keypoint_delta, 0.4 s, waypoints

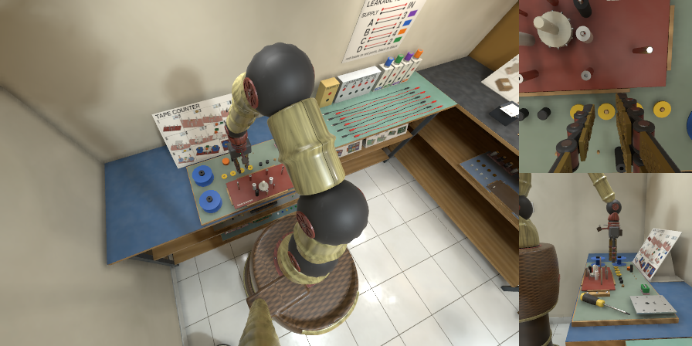R -81 816 492, 0 100 -1, -93 0 -38, 27. Camera 1728, 0 87 49, 100 0 0

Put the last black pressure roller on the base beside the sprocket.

R439513595498501502498501502
